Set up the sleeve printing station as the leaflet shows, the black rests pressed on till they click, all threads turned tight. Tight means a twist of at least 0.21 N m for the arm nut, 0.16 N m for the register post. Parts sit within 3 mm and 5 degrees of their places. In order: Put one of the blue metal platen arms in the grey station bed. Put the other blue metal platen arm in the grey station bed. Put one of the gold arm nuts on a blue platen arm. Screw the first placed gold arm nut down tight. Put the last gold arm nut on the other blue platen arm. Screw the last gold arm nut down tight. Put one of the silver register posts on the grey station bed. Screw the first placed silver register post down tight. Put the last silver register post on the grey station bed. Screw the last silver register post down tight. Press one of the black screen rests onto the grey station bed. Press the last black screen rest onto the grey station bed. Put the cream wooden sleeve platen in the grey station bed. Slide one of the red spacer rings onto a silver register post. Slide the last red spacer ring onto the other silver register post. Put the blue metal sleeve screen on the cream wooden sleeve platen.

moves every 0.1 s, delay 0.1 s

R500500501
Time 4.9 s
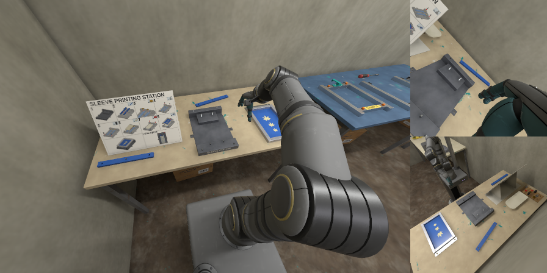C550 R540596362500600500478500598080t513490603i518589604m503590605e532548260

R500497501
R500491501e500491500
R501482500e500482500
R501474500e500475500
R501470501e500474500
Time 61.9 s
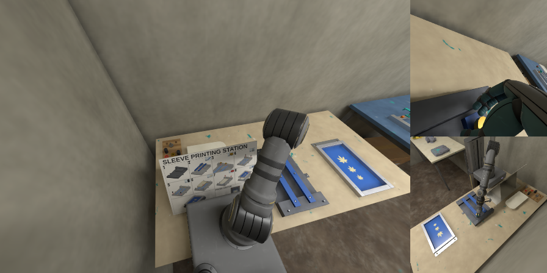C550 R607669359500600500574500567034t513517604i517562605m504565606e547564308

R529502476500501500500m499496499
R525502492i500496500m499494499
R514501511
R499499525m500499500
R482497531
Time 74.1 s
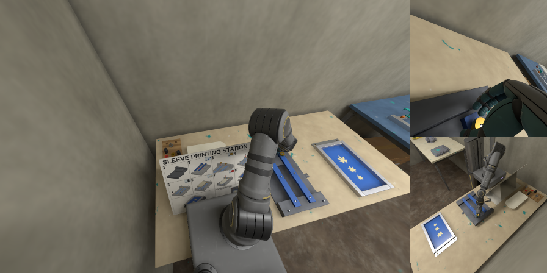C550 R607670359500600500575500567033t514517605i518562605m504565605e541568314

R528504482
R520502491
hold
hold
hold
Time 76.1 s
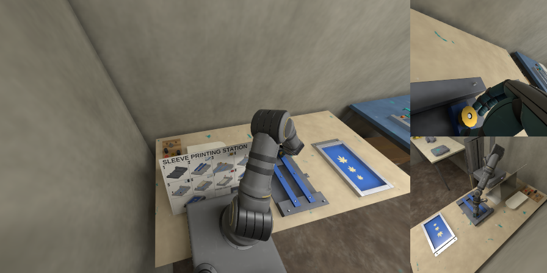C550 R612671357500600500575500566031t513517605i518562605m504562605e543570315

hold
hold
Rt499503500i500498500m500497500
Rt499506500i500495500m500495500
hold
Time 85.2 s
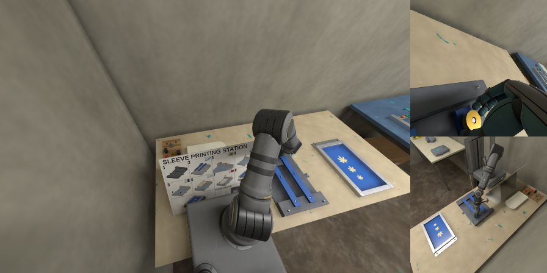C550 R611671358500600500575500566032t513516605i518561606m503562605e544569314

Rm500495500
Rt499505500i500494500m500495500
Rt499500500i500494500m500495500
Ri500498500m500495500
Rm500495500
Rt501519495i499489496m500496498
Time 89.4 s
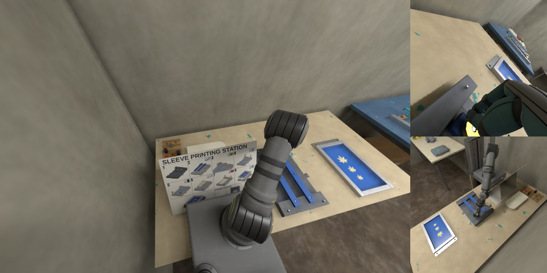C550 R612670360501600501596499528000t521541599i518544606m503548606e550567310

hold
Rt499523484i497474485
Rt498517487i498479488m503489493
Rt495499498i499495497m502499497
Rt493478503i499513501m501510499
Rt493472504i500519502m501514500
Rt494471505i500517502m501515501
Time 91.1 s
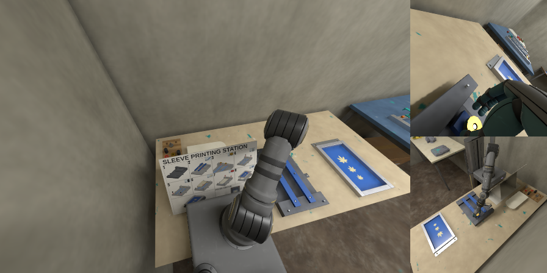C550 R612670360501600501596499528032t513516604i517562605m503562605e550567310

hold
R499500500500496500500
R499501498500490500500
R499501497500483500500
R499501496499477500500
R499501496499474500500e481505513
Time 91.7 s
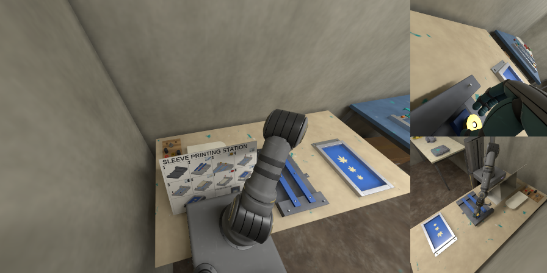C550 R611671359501600501589499545032t513517604i517562605m503562605e548566311

R499501496499474501500e481508516
R499499498500480500500
hold
hold
hold
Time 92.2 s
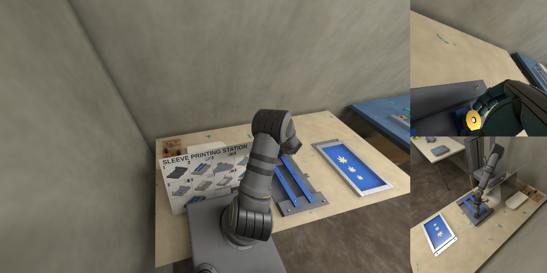C550 R611671358500600500575500566032t513517604i517562605m503562605e543569315

Rt500499500
Rt500504500i500495500m500495500
hold
Rm500495500
Rt500503500i500495500m500495500
Rt500503500i500495500m500495500
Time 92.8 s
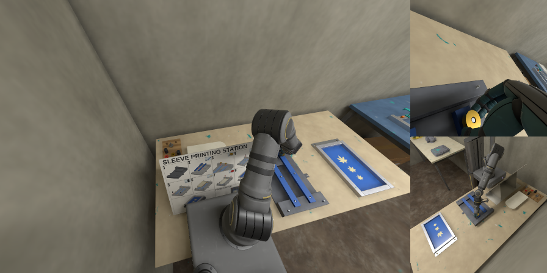C550 R611671358500600500575500566024t513520604i517557605m503557605e543569315

Rt500498500i501500500m500495500
Rt501508498i500494498m500498499
Rt502524492i500484494m501493496
Rt504535484i499477490m501490494
Rt503528489i499482493m501492496
Rt503528489i498480493m500491497
Rt504531486i497478491m500490496
Rt504535483i498475489m500488495
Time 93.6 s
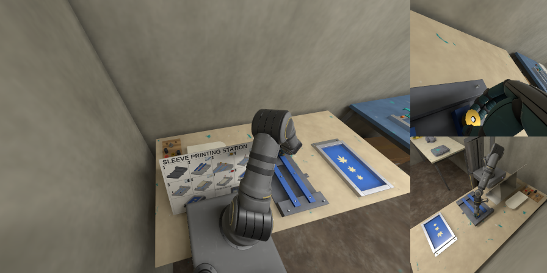C550 R611671358500600500575500566018t513523604i518554605m503553605e543569315

Rt505538480i498474487m501487494
R500500501
hold
R500500501500504500500
R500500501500511500500
R499501500500516500500
R500500500500518500500e519491483
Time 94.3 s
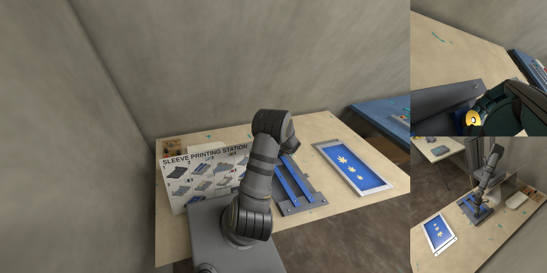C550 R611671358500600500582499558018t511523604i517554605m504553605e543568314

R500500500500517500500e524491481
R501499500500515500500
R500500500500514500500t511537481i499475488
R500500499500514501500
R500500499500515500500
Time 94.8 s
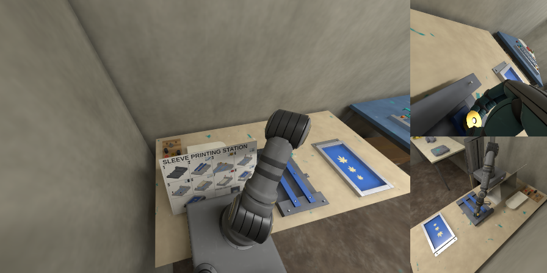C550 R611671358500600500592499539017t507523603i518553605m504554605e550566309

R500500499500515500500t514537480
R500500499499513500500
R500500499499510500500
R500500500500507500500t516537480m499485493
R500500500500506500500
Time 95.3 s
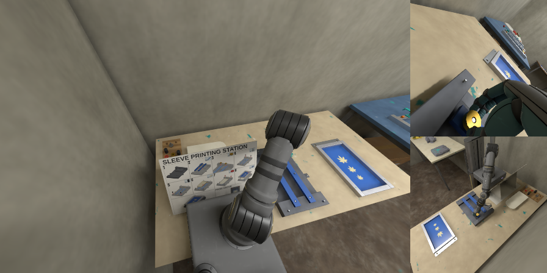C550 R611671358500600500598500521017t506524603i520552605m505554605e551567310

R500499500500506501500
R500500500500506501500t517538479m501486494
R500500500500500500500
hold
hold
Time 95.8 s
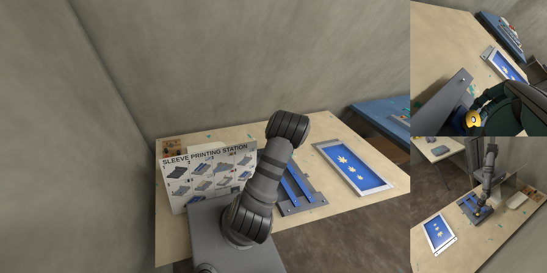C550 R611671358500600500599500517016t508523603i520553605m502552605e551567310

Rt517538478i497474487m502488494
hold
Rt515534484i497477489m502490496
Rt507516496i499490497m500496499
Rt499500500i501500500m499500500
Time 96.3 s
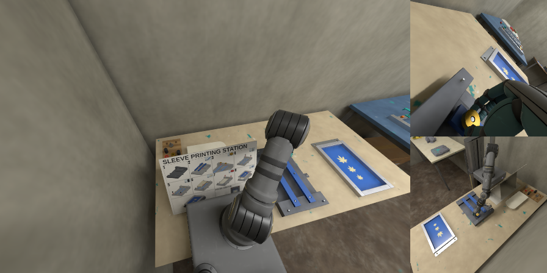C550 R611671358500600500598500518018t510523604i519554605m503552605e551567310

Rt499499500i501501500m499501500
Ri501501500m500502500
R499500501500500500500t501499499i500502499m500502499
Rt501496499i500504499m500504499
Rt503494500i499508500m501507500
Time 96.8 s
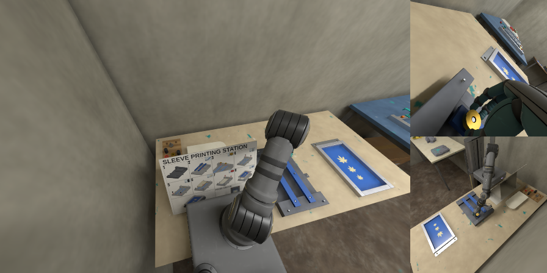C550 R611671358500600500599500517023t508520603i520556605m502555605e551567310

Rt504495501i498506501
Rt503498501i498503501
Rt502501501
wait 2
Rm501500500
Rt501500500
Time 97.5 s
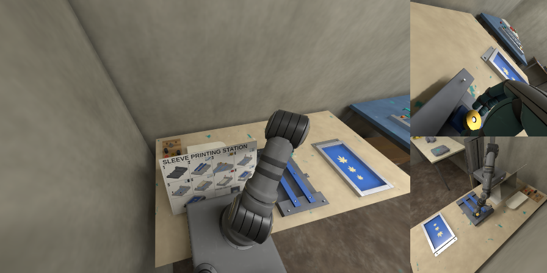C550 R611671358500600500599500517032t512517605i518562606m503562605e550567310

R500500501500494500500
R500500501500486500500
R501500500500477500500
R500500500500472500500
R499502499500470501500e476507517
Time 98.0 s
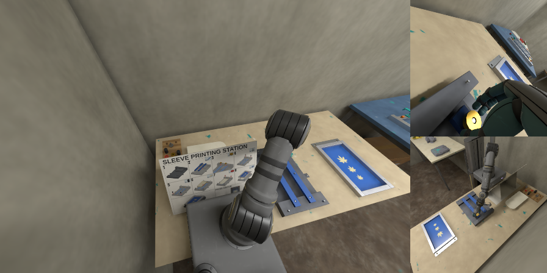C550 R611671358500600500593500536032t513517605i518562606m504562605e550566309

R498501500500470501500e471513524
R499498501500476500500
R501497502500486499500
hold
hold
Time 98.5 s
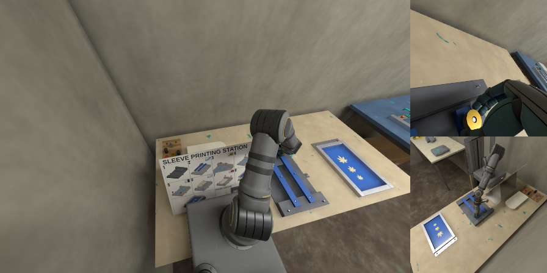C550 R611671358500600500575500567032t513517605i518562606m504562605e542570316

hold
Rt500503500i500496500m500498500
Rt500505500i500494500m500495500
Rt500505500i500494500
Rt500505500i500494500m500495500
Rt500499500i500494500m500495500
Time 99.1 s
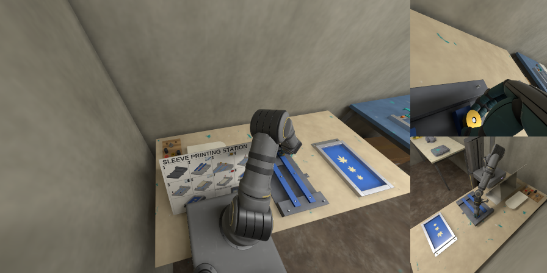C550 R611671358500600500575500566024t513520605i518557606m504558605e543570316

Ri500499500m500495500
Rt500502499i500497499m499500500
Rt501519495i499488496m500497498
Rt503532488i499479492m500492496
Rt503531488i499479492m501491496
R500499500i498479491m500490496
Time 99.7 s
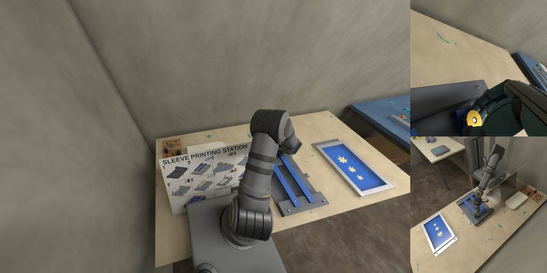C550 R611671358500600500575500566018t513523604i520552605m503555605e543570316

Rt504533485i496479490m501489495
Rt505537482i496477489m501487495
R501499499t506539479i497475487m501486494
Rt506539479i495477488
hold
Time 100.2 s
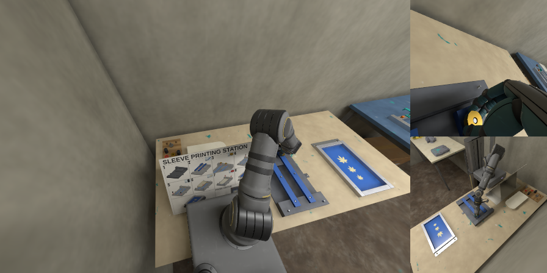C550 R611671359500600500575500567017t511523604i519551605m503555605e543570316

R502499499500501500500t508538479i497476488
R502499498500507500500
R502499498500514500500
R502500498500514500500
R502500498500511500500
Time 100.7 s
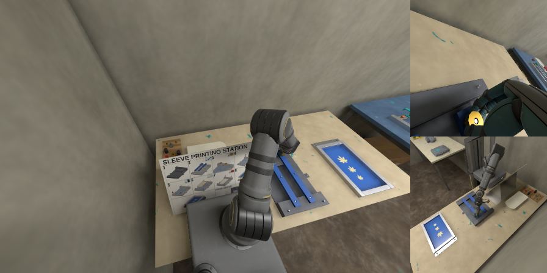C550 R611671359500600500582500558017t509524604i519551605m503556605e543569315

R503499498500508500500m501484492
R503500497500507500500
R503500497500506500500e513495490
R503499497500506500500t512539479
R503499497500506500500
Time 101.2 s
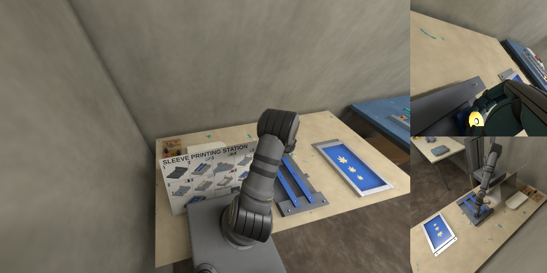C550 R611671359500600501587500550017t508523604i519550605m505556605e547567311

R503499497499506500500t514539479
R502499497499506500500
R500500500500499500500
hold
Rt515539478m499483492
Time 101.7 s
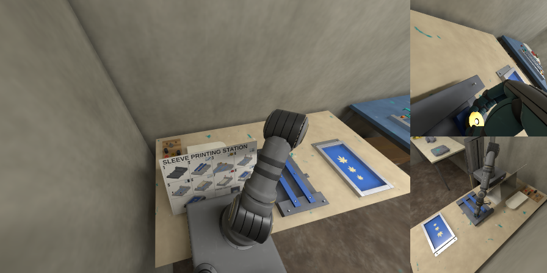C550 R610671359500600500588500548017t508524604i519549604m505556605e549566310

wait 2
Rt508522493i498489496m500491497
Rt499500500i501500500m501500500
Rt499499500i500501500m501501500
R501500499t499499500i500501500m501501500
R500500499500500500500t500499500i499502500m500502500
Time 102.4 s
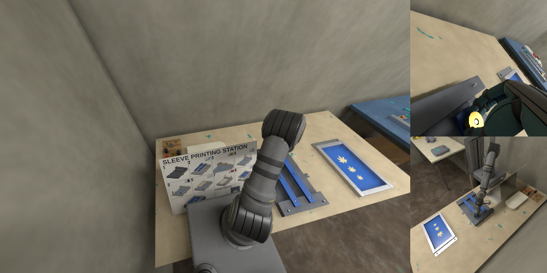C550 R611671359500600501587500548021t509521604i520551605m505558605e548566310

Rt500498500i500502500m500503500
Rt502492500i500511500m499508500
Rt503493500i499513500m499508500
Rt503496500i498512500m499504500
Ri498504500m499500500
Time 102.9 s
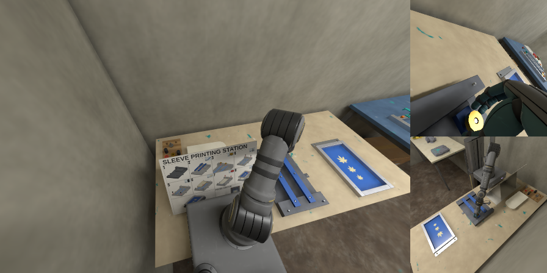C550 R611671359500600501587500549039t511514604i519564605m504566605e548567311

Ri499499500m499498500
Rt501501500
hold
Rm500499500
R498493501500499500500
R493481502500497500500
R481470505500493500500
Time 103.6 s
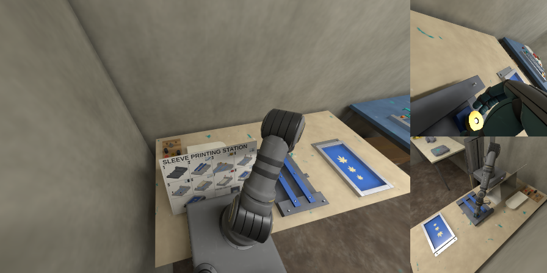C550 R610671359500600500587500549036t512515604i518564605m503564605e548566310

R463464509500486500500
R447462513500480500500
R439461515500476500500
R436462515500475500500
R434464514500475500500
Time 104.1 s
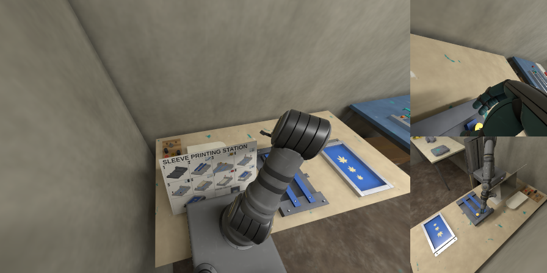C550 R591654364500600501572499570036t512515604i518563605m503563605e545553291

R431467513500475501500
R428471513499475501500
R427476512499475501500
R425480511500475501500
R425484510500475501500
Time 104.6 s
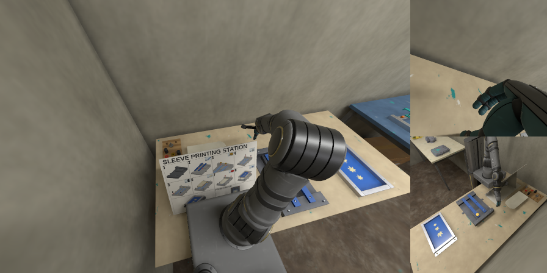C550 R560640369500600500540500592036t512515604i518563605m503563605e536549280

R424487509500475501500
R423492507500475501500
R422497504500475501500
R422503501500475501500
R423508499500475500500
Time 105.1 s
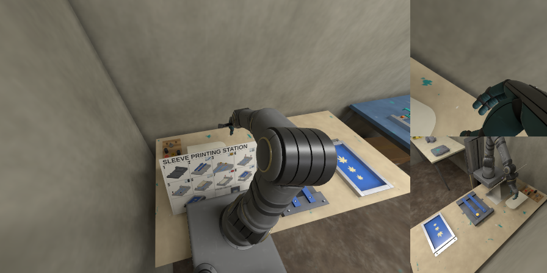C550 R529635372500600500506500600036t512515604i518563605m503563605e531548278

R424513497500475500500e508505521
R425517495500475501500e508507527
R427521494500475501500
R428525492500475501500
R430529491500475501500
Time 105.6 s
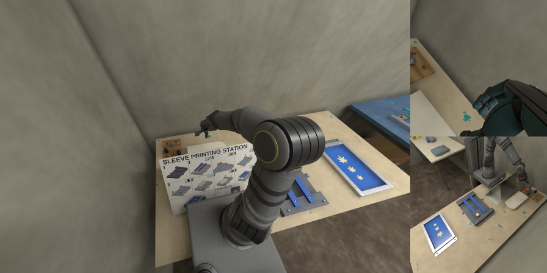C550 R494641370500600500467500594036t512515604i518563605m503563605e533550288

R432533489500475501500
R436535488500476500500
R441535488500477500500
R448532490500479500500
R456528491500482501500
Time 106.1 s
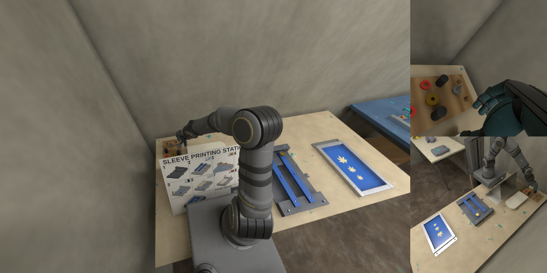C550 R464656365500600500434500575036t512515604i518563605m503563605e525559305

R466525494500487501500
R478524496500491501500
R489519498
R496511499501498500500
hold
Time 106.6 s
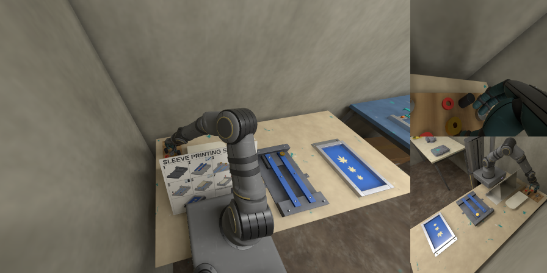C550 R450668362500600499421500561036t512515604i518563605m503563605e518568314

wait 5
R501499500
hold
hold
R502502500
R503506500499500500500
